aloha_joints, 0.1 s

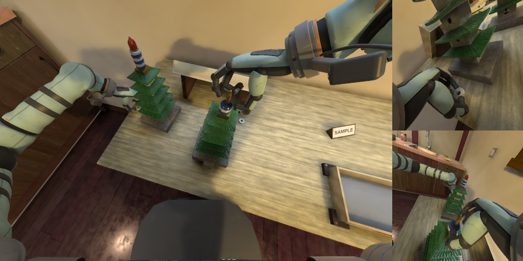R joints 94 76 -45 135 122 -70 70, 383 -59 251, -26 30 -92, 72 70 3, 19, tips 14 18 90, 14 61 92, 5 37 60. L joints 53 63 -33 90 121 -78 -4, 554 237 9, -21 -14 -97, -56 83 0, 11, tips 14 -22 90, 15 -54 91, 6 -37 60. Torso joints 130. Base. Head 0 46. Camera 218 0 453, 46 0 -89, 0 -100 0
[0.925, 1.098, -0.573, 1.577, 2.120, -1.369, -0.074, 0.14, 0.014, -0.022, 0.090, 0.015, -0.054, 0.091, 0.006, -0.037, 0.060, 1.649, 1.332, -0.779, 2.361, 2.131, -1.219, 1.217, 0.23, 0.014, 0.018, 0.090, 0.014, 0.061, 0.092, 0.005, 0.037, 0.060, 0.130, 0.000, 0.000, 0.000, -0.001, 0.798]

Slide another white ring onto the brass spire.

[0.984, 1.147, -0.567, 1.610, 2.191, -1.426, -0.013, 0.00, 0.014, -0.026, 0.088, 0.016, -0.048, 0.089, 0.006, -0.037, 0.058, 1.717, 1.341, -0.761, 2.292, 2.246, -1.282, 1.191, 0.25, 0.014, 0.017, 0.091, 0.014, 0.062, 0.091, 0.005, 0.037, 0.062, 0.130, 0.000, 0.000, 0.000, -0.001, 0.799]
